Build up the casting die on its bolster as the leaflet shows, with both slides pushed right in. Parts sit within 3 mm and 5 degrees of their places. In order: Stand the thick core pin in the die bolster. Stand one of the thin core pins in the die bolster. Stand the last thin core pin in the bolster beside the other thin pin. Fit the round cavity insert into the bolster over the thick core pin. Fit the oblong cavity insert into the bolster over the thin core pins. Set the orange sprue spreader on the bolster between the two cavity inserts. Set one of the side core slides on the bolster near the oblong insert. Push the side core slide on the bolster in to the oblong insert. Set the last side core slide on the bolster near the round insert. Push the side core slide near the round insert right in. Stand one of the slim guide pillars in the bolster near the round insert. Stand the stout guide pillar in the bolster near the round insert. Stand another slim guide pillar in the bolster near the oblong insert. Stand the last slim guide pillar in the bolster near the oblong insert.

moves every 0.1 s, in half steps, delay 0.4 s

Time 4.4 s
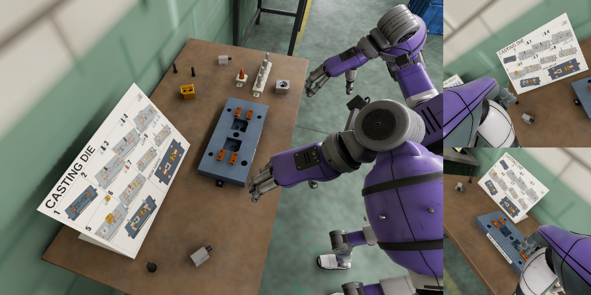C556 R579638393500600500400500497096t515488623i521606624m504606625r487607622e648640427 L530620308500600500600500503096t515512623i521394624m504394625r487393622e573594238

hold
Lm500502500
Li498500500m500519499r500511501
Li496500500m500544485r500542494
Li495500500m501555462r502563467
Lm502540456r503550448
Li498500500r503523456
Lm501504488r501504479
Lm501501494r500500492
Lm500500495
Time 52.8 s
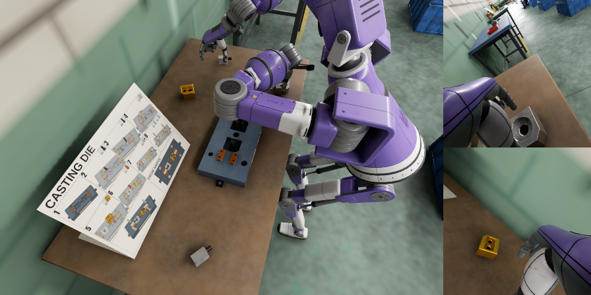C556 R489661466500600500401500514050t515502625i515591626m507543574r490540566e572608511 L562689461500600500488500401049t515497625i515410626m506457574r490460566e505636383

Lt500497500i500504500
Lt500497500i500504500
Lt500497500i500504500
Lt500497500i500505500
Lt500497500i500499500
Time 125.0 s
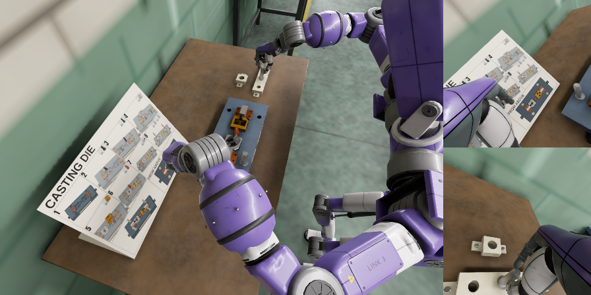C556 R540681474500600500434500575009t516531623i516565625m506544573r490540565e632630466 L475651334500600499574500433071t515512623i515395624m506456574r490460566e534625259

Rt500504500i501494500
Rt499500500i500498500
Rt500506498i501494498m500500499r500500499
Rt501512496i502489496m500500497r500500497
Rt502515495i502487495
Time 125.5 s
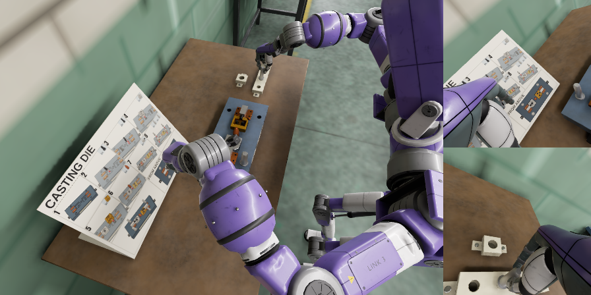C556 R540681474500600500434500575005t515533625i515561626m506543574r490540566e632630466 L475651334500600499574500433071t515512623i515395624m506456574r490460566e534625259

R498496499m500500497r500500497
R497476497500498500500t502515495i502486495m500500497r500500497
R493456489m500500497r500500497
R474458461500492500500m500500497r500500497e474478496
R452466429500486500500e451474496
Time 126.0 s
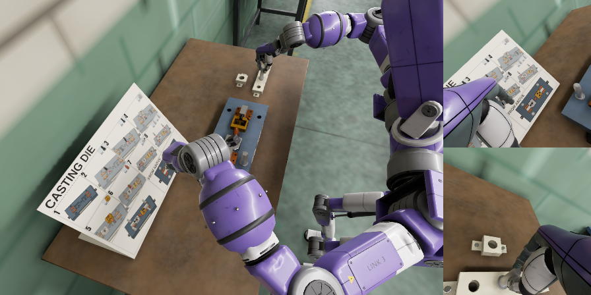C556 R540681474500600500434500575003t515534624i516559625m506544571r490540563e632630466 L475651334500600499574500433071t515512623i515395624m506456574r490460566e534625259

R442476416500484500500m500500497r500501497e440476492
R438482413500482500500
R440482413500482500500m500500497r500501498
R439484411500482500500
R439488411500482500500m500501498r500501499e424478473
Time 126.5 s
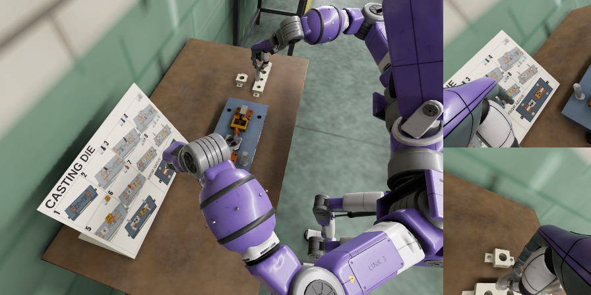C556 R531671461500600500428500569003t515534624i516559625m507544567r490540559e623625465 L475651334500600499574500433071t515512623i515395624m506456574r490460566e534625259

R440490413499482502500
R442490416499482502500
R445496419498484499500
R456508437500488500500
R473514463499492502500
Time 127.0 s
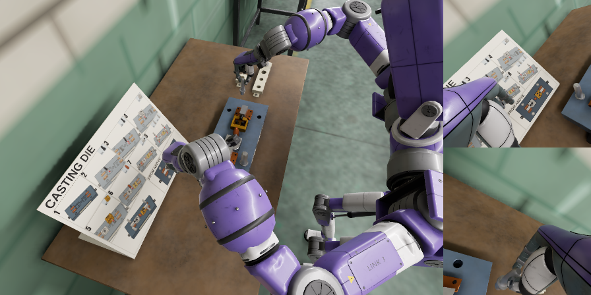C556 R515668437500600500417500555003t515534624i516559625m507545564r490542556e603620459 L475651334500600499574500433071t515512623i515395624m506456574r490460566e534625259

R488512484
hold
hold
hold
hold
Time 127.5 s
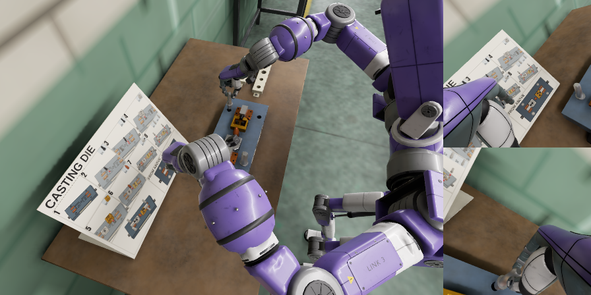C556 R505670423500600500412500547003t515534624i516559625m507545564r490542556e591620453 L475651334500600499574500433071t515512623i515395624m506456574r490460566e534625259

hold
hold
R502500501
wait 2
R500498500
hold
R498502501e497494497
R498506501
R498508501
R500510500
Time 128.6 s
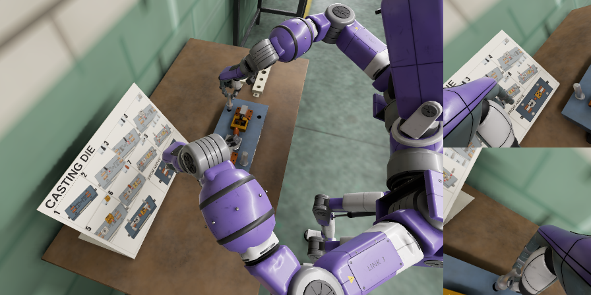C556 R505670423500600500412500547003t515534624i516559625m507545564r490542556e591620453 L475651334500600499574500433071t515512623i515395624m506456574r490460566e534625259

R500510500
R500512500
R500514500
R500516500
R500516500
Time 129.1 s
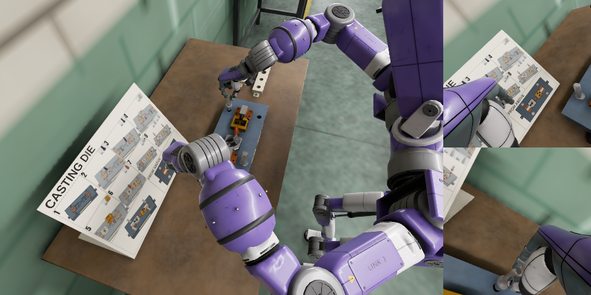C556 R504672423500600500412500547003t515534624i516559625m507545564r490542556e591621453 L475651334500600499574500433071t515512623i515395624m506456574r490460566e534625259

R500514500
R500508500
R500502500502500501500
hold
hold
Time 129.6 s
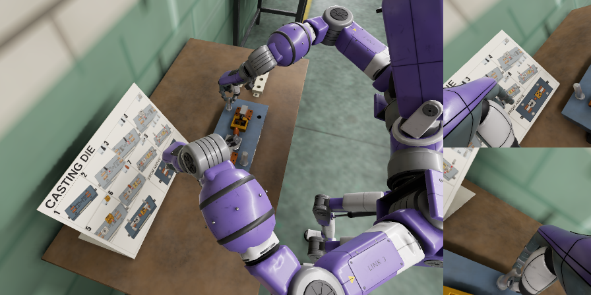C556 R504676423500600500412500547003t515534624i516559625m507545564r490542556e590623453 L475651334500600499574500433071t515512623i515395624m506456574r490460566e534625259

R500500500t502511497i502489497m500500499r500501499
Rt501504499i501496499m500500499r500501500
Rt500499500i500501500m500500501r500499500
Rt500499500m500500501r500499501
Rt500498500i500502500
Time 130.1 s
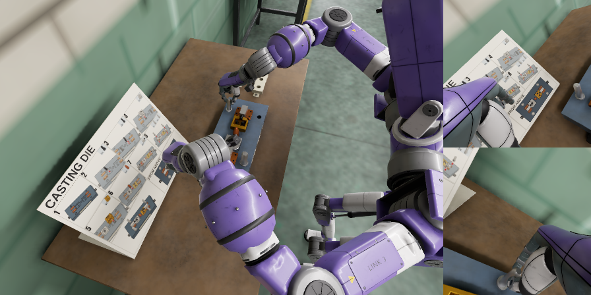C556 R504677423500600500412499547003t515534624i516560626m507545563r490542556e590623453 L475651334500600499574500433071t515512623i515395624m506456574r490460566e534625259

Rt500498500i499502500
Rt500494500i499506500m500499501r500500501
Rt500492500i499507500m500499505r500499505
Rt500495500m500500505r500498506
Rm500500504r500499506
Rr500500504
